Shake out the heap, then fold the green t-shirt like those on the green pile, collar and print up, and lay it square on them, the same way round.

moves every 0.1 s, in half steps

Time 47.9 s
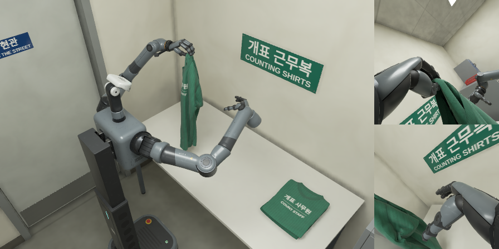C541 R555767602427534559563500578096t517487622i529606623m506607625r482607621e514774492 L497713645574550455457587526000t517455620i525440624m506440624r487445621e390773675

L488494495500528500500e536502492
L488494495500528500500
L490492494500526500500
L492494493500526500500
L493494496500524500500
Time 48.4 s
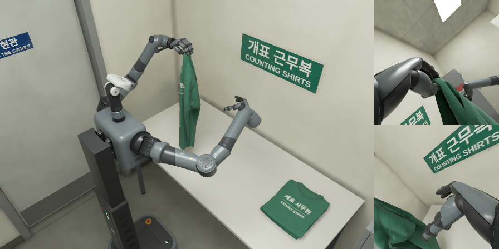C541 R554767602427534559563500578096t517487622i529606623m506607625r482607621e514774492 L493711643559550436467587537000t517455620i525440624m506440624r487445621e400773673

L494496498500518500500
L497496497500514500500
L497498497
L496498499500504500500
hold
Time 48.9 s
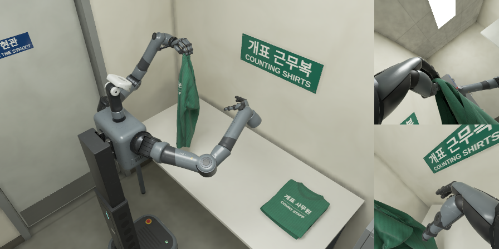C541 R555767602427534559563500578096t517487622i529606623m506607625r482607621e514774492 L492711643551550430471587540000t517455620i525440624m506441624r487445621e404772671

hold
hold
hold
hold
hold
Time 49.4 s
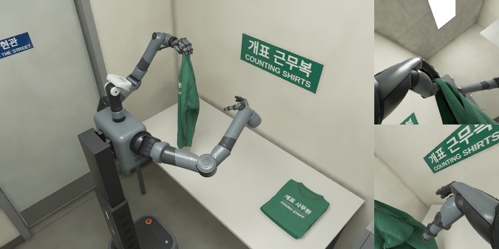C541 R555767602427534559563500578096t517487622i529606623m506607625r482607621e514774492 L492711643551550430471587540000t517455620i525440624m506441624r487445621e404772671

hold
hold
hold
hold
hold
hold
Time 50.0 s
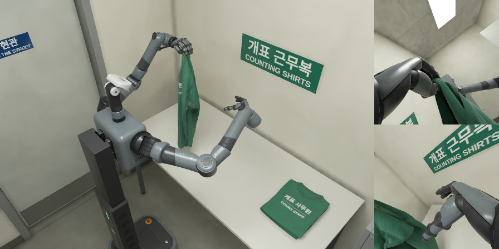C541 R555767602427534559563500578096t517487622i529606623m506607625r482607621e514774492 L492711643551550430471587540000t517455620i525440624m506441624r487445621e404772671

hold
hold
hold
hold
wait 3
R491494508502498501500t500501500i500499500m500499500r500499500
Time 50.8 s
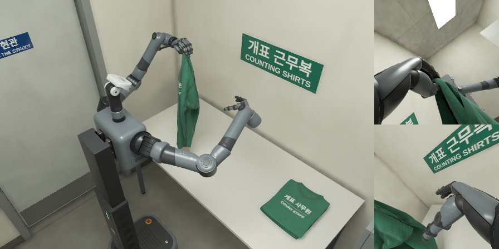C541 R555767602427534559563500578096t517487622i529606623m506607625r482607621e514774492 L492711643551550430471587540000t517455620i525440624m506441624r487445621e404772671

R480488514502494501500t500504501i500498501r500496500
R468480525502490504500t500501501m500498500r500498500
R458474533503488505500t500508502i500495501m500499500r500495500
R449470541505488507500t500512503i499492502m500498501r500496500
R444464547505486507500t500506501i499494500m500495500r500496500
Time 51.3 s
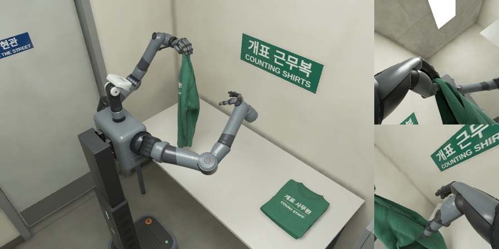C541 R547762608422531554557500582095t517492623i529601625m506605625r482602621e515775496 L492711642551550430471587540000t517455620i525440624m506441624r487445621e404772671

R441464547503484508500i500496500r500495500
R441462547503484508500t500500499i500498500m500494500r500495500e511496536
R441464547506484508500t500504500i500496500m500495500r500495500e511494539
R441464547506484508500t500506499m500493500r500495500e510498540
R448468542505486507500t500500499r500495500
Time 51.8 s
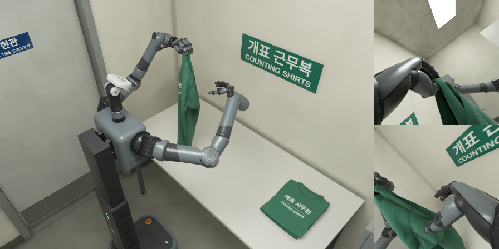C541 R531753620412522543544500590079t517500625i528594625m506597625r483595621e518775506 L492711643551550430471587540000t517455620i525440624m506441624r487445621e404772671

R456470536503488505500t500501499i500497500m500495500r500495500
R465478528503490505500t500503500i500497500m500495500
R474486517502494504500t500502500i500499500m500499500
R488492508t500512500i500495500m500497500
R496498502t500501500i500501500m500499500
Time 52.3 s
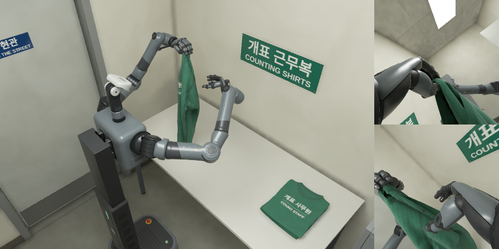C541 R521746628408518535535500594069t517505624i527589625m506591625r484589621e519775513 L492711643551550430471587540000t517455620i525440624m506441624r487445621e404772671

Rt500508500i500496500m500496500
Rt500496500i500501500m500499500
hold
R498498499i500501500r500499500
R495498496
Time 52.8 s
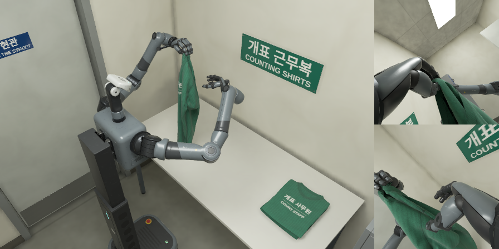C541 R521747627408518535536500593066t517506624i527588625m506588625r484589621e519775513 L492711643551550430471587540000t517455620i525440624m506441624r487445621e404772671

R491500492t500501500i500499500m500498500r500498500
R484500488i500500499m500499500
R476498485t500507500i500497500m500498500r500497500
R471498485t500503500m500498500
R466500487t500505500i500496500m500497500r500496500
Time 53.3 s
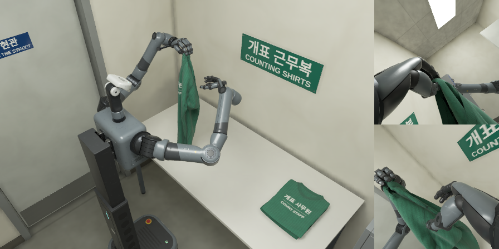C541 R516747625408518535536500593060t517510624i527586625m506587625r484586621e519775508 L492711643551550430471587540000t517455620i525440624m506441624r487445621e404772671

R467500490t500500499i500499500r500498500
R470500492t500503500i500499500r500496500
R471500496t500511499i500494500m500496499
R474500499t499500500i500500499m500499500
R476500503t500504500i500497500m500498500
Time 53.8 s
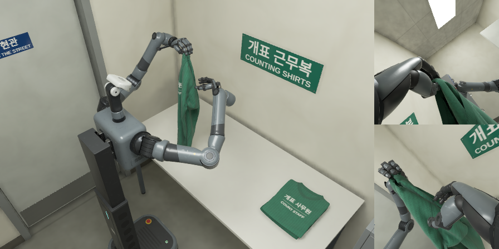C541 R508747623408518535536500593049t517517623i527581625m506582624r484582621e518775504 L492711643551550430471587540000t517455620i525440624m506441624r487445621e404772671

R478500507t500496500m500499500
R477500512m500498500e502494504
R474502515e502492504
R474502517e502492507
R473500519 L500498500
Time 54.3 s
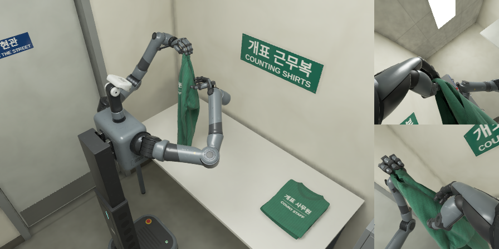C541 R502747626408517535536500593051t517513623i527580625m506581624r484581621e518774505 L492711643551550430471587540000t517455620i525440624m506441624r487445621e404772671

R475502520
R479502519
R483502514
R489500509
R495500506
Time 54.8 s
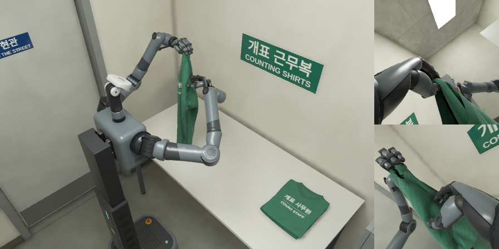C541 R497748631408517535535500593051t517513623i527580625m506581624r484581621e519773507 L492711643551550430471587540000t517455620i525440624m506441624r487445621e404772671

hold
hold
hold
hold
hold
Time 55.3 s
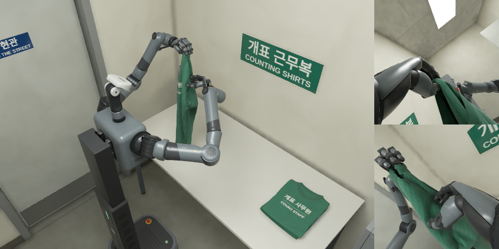C541 R497748631408517535536500593051t517513623i527580625m506581624r484581621e519773508 L492711643551550430471587540000t517455620i525440624m506441624r487445621e404772671

hold
hold
hold
hold
hold
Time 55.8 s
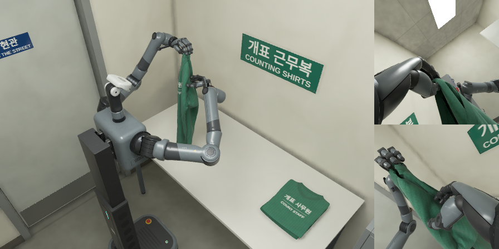C541 R497748631408517535536500593051t517513623i527580625m506581624r484581621e519773508 L492711643551550430471587540000t517455620i525440624m506441624r487445621e404772671

hold
hold
R498500499
hold
hold
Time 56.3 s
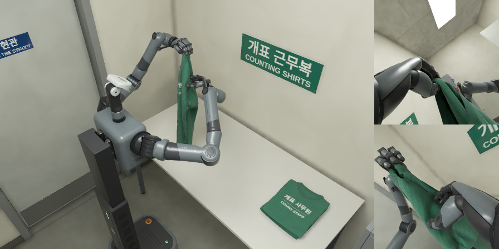C541 R496748631408517535536500593051t517513623i527580625m506581624r484581621e519773508 L492711643551550430471587540000t517455620i525440624m506441624r487445621e404772671

hold
hold
hold
hold
hold
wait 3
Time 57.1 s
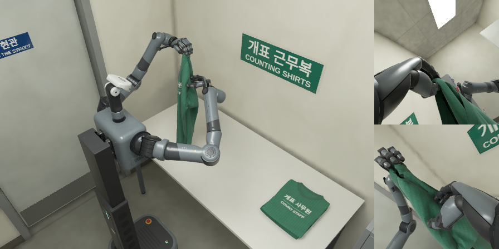C541 R496748631408517535536500593051t517513623i527580625m506581624r484581621e519773508 L492711643551550430471587540000t517455620i525440624m506441624r487445621e404772671

hold
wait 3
R497500500t500502500i500498500m500498500r500498500
R495500503t500505500i500497500m500499500r501494500
R493500505t501516498i499491499m500496499r501494500
R493500505t502526495i499485498m500492499r501494500
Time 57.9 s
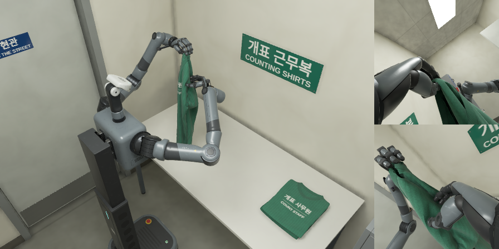C541 R496748632408517535536500593043t517519623i526576625m506579624r485577621e519773508 L492711643551550430471587540000t517455620i525440624m506441624r487445621e404772671

R495500503t502529492i499483496m500490498r500495500
R495500503t502522493i499486496m500489498r501493500
R495500503t501512497i499490498m500491499r501493500
R495502503t500503500m500494500r501493500
R495502503m500495500r501494500
